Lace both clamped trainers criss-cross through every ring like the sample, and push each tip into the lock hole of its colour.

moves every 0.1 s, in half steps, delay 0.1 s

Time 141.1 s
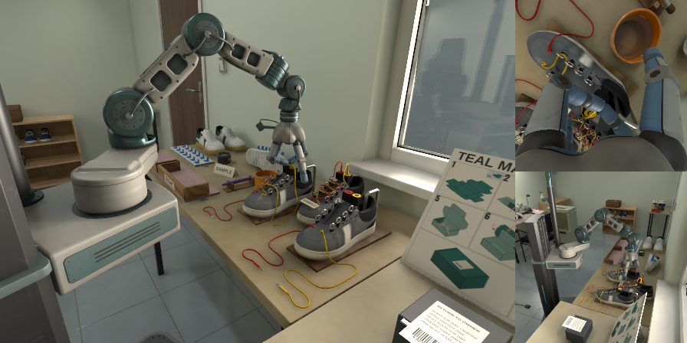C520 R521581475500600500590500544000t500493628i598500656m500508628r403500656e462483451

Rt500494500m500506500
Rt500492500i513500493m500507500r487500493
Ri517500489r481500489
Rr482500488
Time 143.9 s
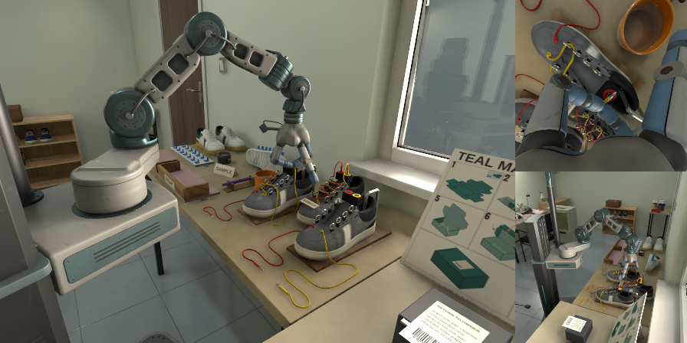C520 R524581470500600500590500543000t500493628i624500638m500509628r376500639e463483449

R500496500t500503498i496500504r504500503
R499490498502500499500i496500504r503500503
R488488489504502489500i494500505m500496497r503500502
R474494478508502478500i496500503m500495496r505500504
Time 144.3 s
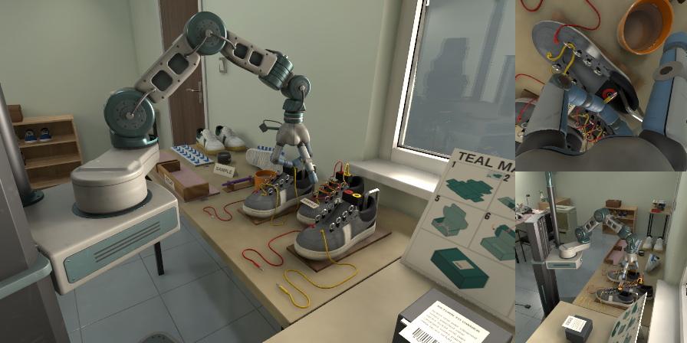C520 R524581470500600500590499544000t500493628i620500642m500509628r380500642e463483449

R453506466513504463500
R444518455518508453500t500504497i497500502m500494495r507500505
R448526457518508456500i494500504r506500504
R464530470514508467500t500505496i493500505m500493494r506500504
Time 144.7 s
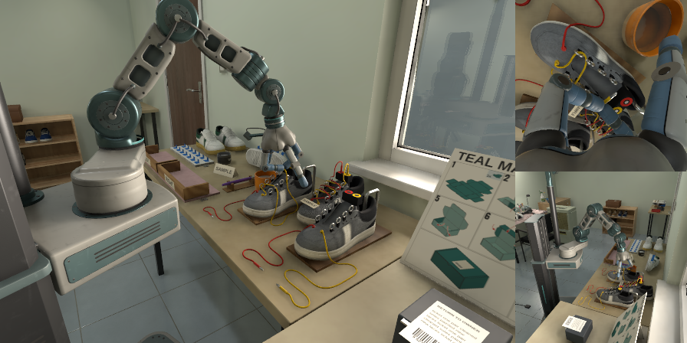C520 R516582464525596509588474539000t500493628i616500645m500509628r385500646e445475442

R487532490509508482500i493500505r506500504
R501530504505508493500t500505495i493500504m500492493r507500504
R505522506
R505512506501502502500i496500502m500491492r505500503
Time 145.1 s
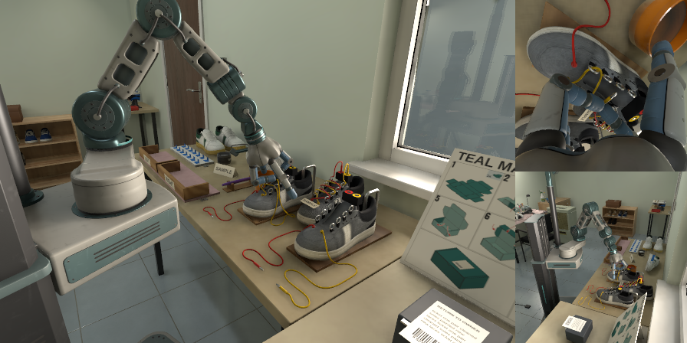C520 R512588461540590514585457531000t500493628i608500651m500509628r393500651e440475439

R503506503t500506494i495500503r505500503
Ri494500503m500491491r505500503
hold
Ri496500502r503500501
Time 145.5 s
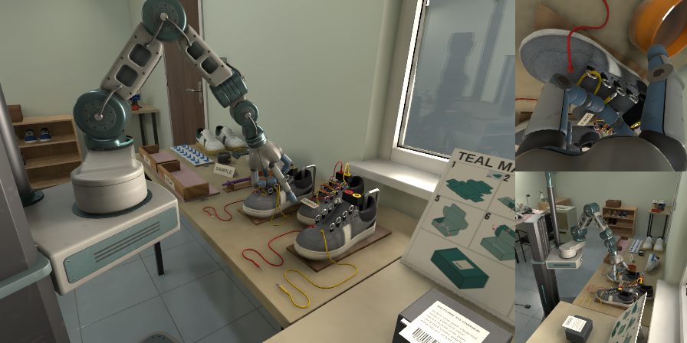C520 R513590461540591514585458530000t500493628i602500654m500509628r399500654e442476440

hold
hold
R500498506499496498500
R498498510496492498500
R497498515495486497500
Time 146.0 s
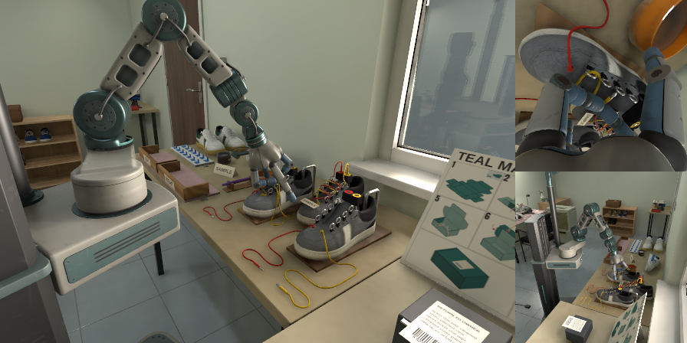C520 R513590462540590515585457531000t500493628i598500656m500509628r402500655e442476440

R496498517493482495500i499500500r501500501
R494498518493480495500
R494500518493480495500
R496500517495482497500
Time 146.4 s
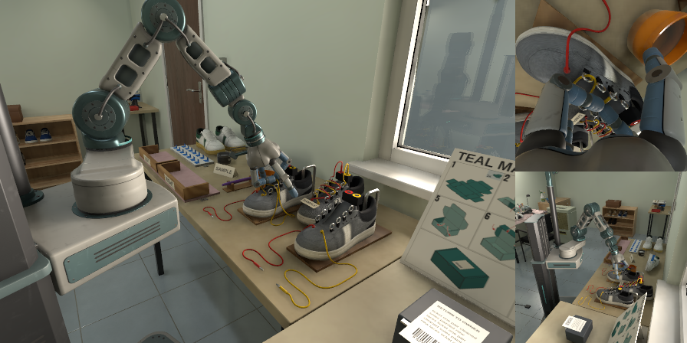C520 R512589465541590515579457543000t500493628i597500656m500509628r402500656e441476441

R493500519497484497500
R493502516499490498500
hold
R495502510
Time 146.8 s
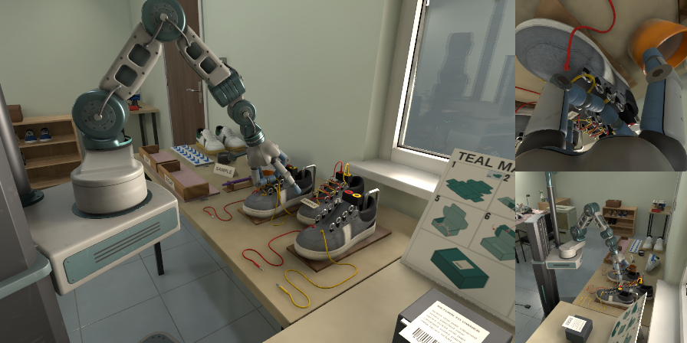C520 R512589467541589517573456552000t500493628i597500656m500509628r403500656e441476441

R498500501
hold
hold
hold
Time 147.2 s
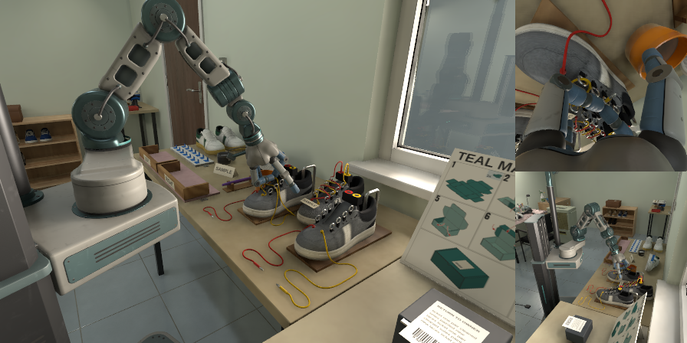C520 R511589468541589517573456553000t500493628i596500656m500509628r403500656e440476442

Rt500504496m500494494
Rt500501499m500499499
Rt500498500i499500500m500502500
Rt500496500m500504500
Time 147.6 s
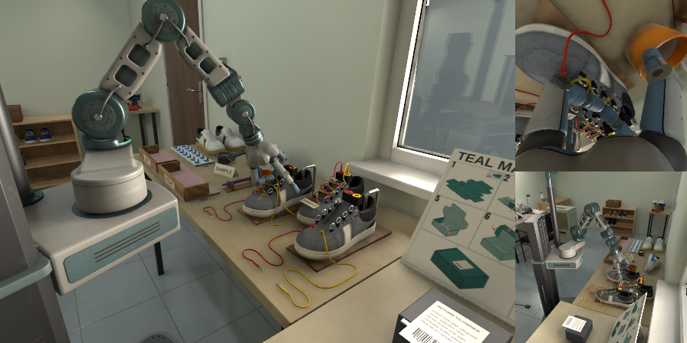C520 R511589468541589517573456553000t500493628i596500656m500509628r403500656e440476442

Rt500492500i503500499m500507500r497500498
Rt500492500i512500494m500509500r485500492
Rt500493500i520500489m500508500r482500489
Rt500495500i520500487m500506500r482500488
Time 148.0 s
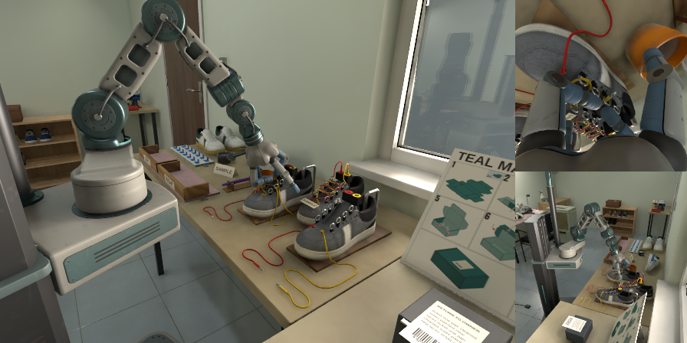C520 R511589468541589517573456553009t500486627i599500655m500514627r399500654e441476442

R500498500i516500489r487500490
R496490498t500499499i511500491m500501500r490500491
R492482496t500503498i503500497m500496498r495500496
R489476496501500502500t500506496i496500503m500492495r502500502
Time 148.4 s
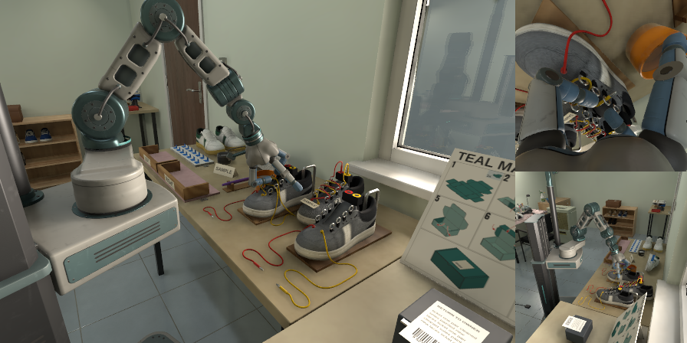C520 R511589468541589517573456553019t500481627i621500641m500520627r379500641e440475442

R488478502503500503500t500507496i493500506m500491494r507500506
R488490513506500508500t500499502i504500497m500501502r498500498e489498493
R488504523509498511500m500503505
R495514522508498509500m500504505
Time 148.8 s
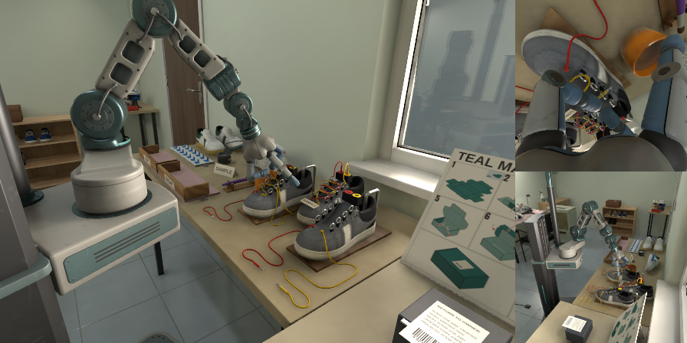C520 R508585469539590520574457552006t500487624i618500643m500512623r381500643e436473440

R503520516504500505500
R506524510
R508522506
R505516503
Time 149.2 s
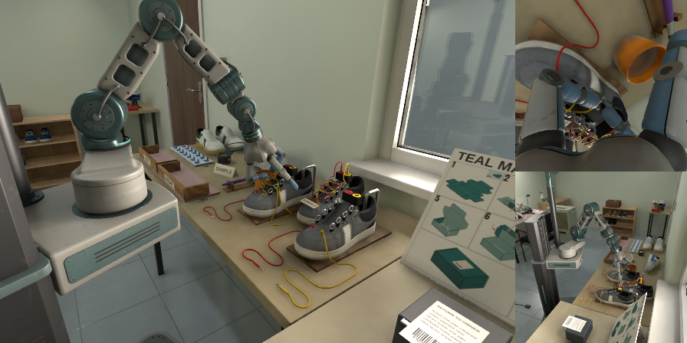C520 R508589472535591523575458551013t500484627i624500638m500516627r376500638e440476441

R504510502
hold
hold
hold
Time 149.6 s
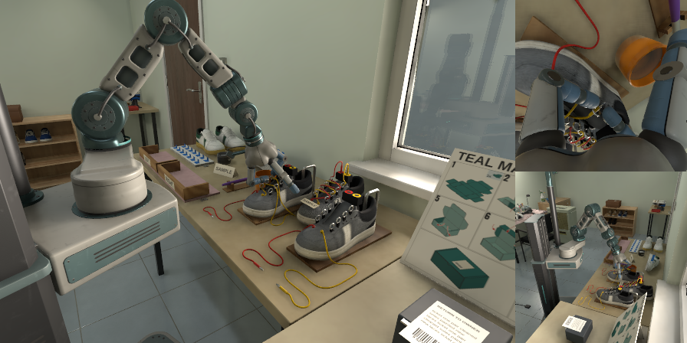C520 R509591473535591523575458551013t500484627i624500638m500516627r376500638e442477442

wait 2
Rt500505500m500495500
hold
Rt500505500m500495500
Rt500505500m500495500
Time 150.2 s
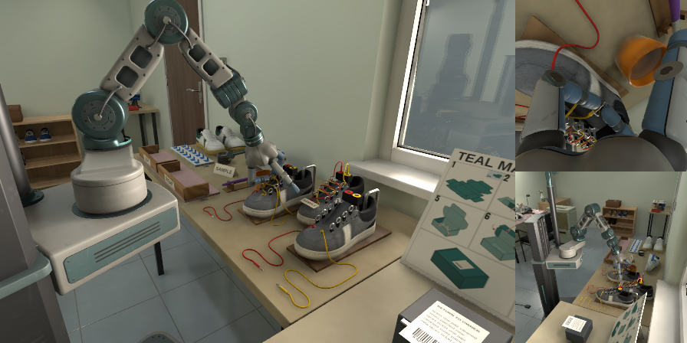C520 R509591473535591523575458551007t500487627i624500638m500513628r376500638e442477442

Rt500505500m500495500
Rt500505500m500495500
R498500501t500502498i499500501m500497497r501500501
R497500505i497500502r504500504
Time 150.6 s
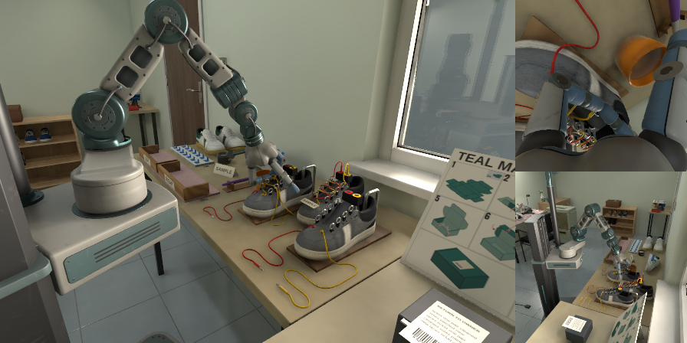C520 R509591473535591523575458551000t500493628i624500638m500508628r376500638e442477442

R492500512t500502498i497500503m500495496r506500505
R487496519t500503498i495500504r506500505
R482490523i493500505r506500505
R484478524t500504497i493500505m500495496r507500505
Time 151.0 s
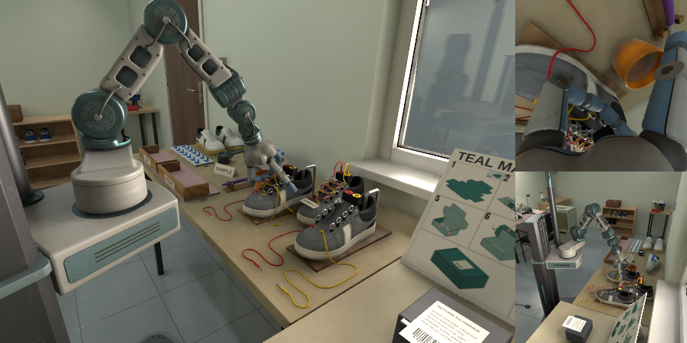C520 R507591475535591523575458551000t500492628i621500641m500508628r381500643e441477443

R484466521498500501500i493500505m500494495r507500505
R481452518497498503500t500504496i493500505m500493494r507500505
R470442514492498506500i493500505r507500505
R448440512480496514500i493500505r507500505
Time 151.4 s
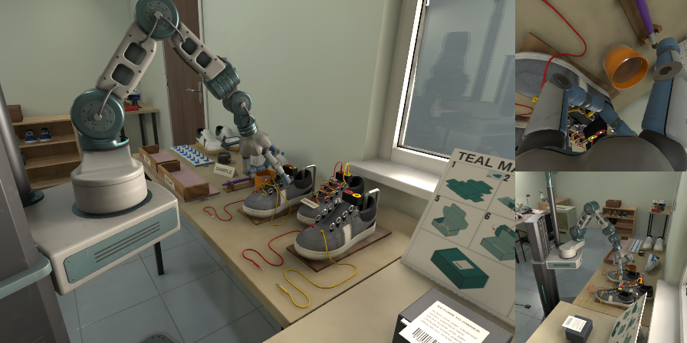C520 R504585479535591522576459551000t500493628i613500646m500508628r388500648e435474444

R427444512471492519500t500505496i493500504m500492493
R411450512468490521500t500505495i493500504m500491492r502500501
R398460512473488520500t500506495i494500503m500491491r498500499
R385476513481486518500i495500502
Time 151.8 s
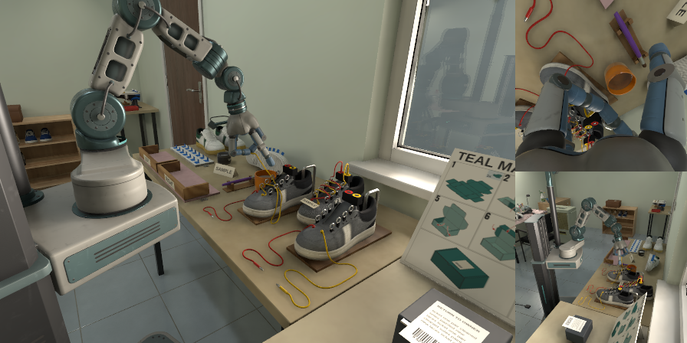C520 R489572482523597507576478561000t500493628i604500652m500508628r395500653e423469445

R375488513490484516500t500506494i498500501m500490490r499500499
R370494513494484515500r497500498
R368496511497484515500t500507494i502500499m500489489
R368498511497484515500t500507493i501500500r500500499
